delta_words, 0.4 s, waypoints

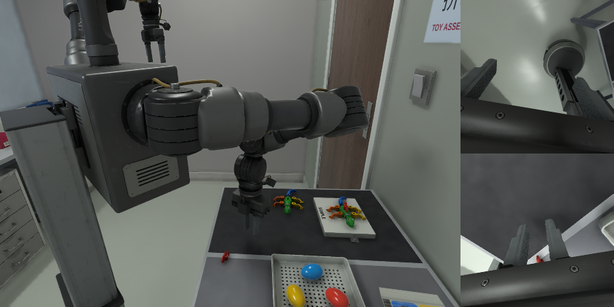R 43 538 665, 0 100 1, 78 0 -63, 25. L -324 59 1212, 0 100 0, 66 0 -75, 110. Base. Camera 590, -2 39 92, 100 4 0

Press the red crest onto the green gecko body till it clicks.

R left 12 down 1 near 18 ccw 6 L right 0
